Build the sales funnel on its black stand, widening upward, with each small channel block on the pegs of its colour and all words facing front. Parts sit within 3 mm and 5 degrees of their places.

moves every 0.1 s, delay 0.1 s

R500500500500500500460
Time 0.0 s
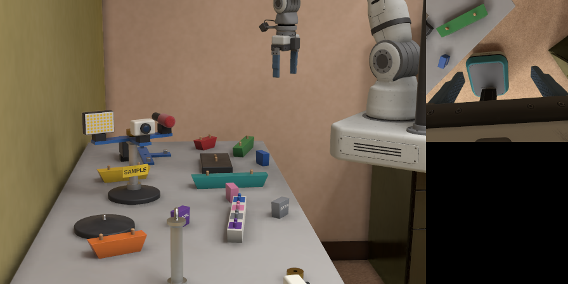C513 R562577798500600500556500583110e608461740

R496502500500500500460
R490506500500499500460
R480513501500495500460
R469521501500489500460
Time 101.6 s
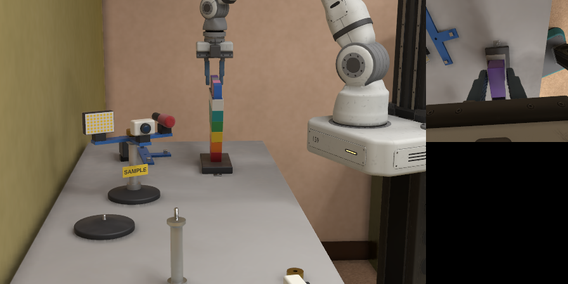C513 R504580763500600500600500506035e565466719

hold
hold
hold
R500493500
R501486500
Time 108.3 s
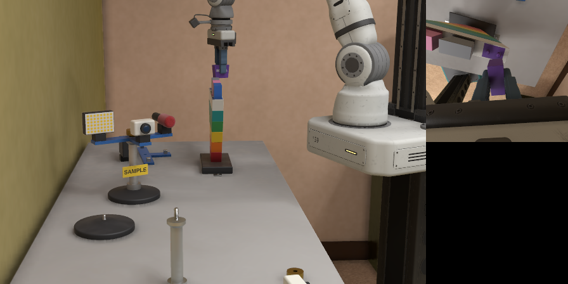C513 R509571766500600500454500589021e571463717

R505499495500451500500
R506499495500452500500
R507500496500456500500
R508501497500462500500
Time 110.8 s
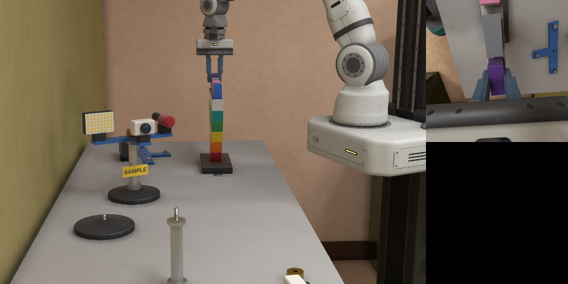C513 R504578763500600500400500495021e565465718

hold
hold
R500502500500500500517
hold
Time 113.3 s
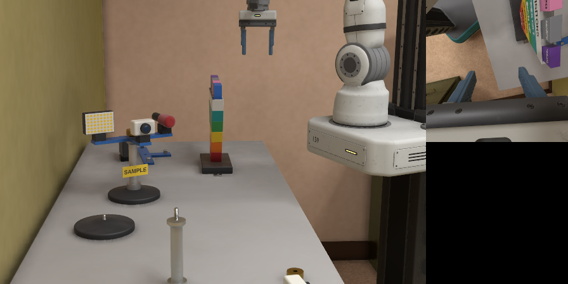C513 R536556758500600500401500511070e594455699

hold
hold
hold
hold
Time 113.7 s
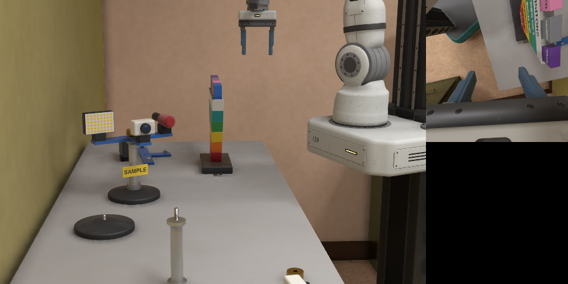C513 R536556758500600500401500511070e594455699

hold
hold
hold
hold
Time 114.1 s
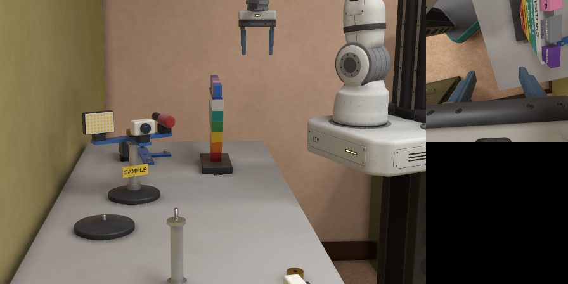C513 R536556758500600500401500511070e594455699

done
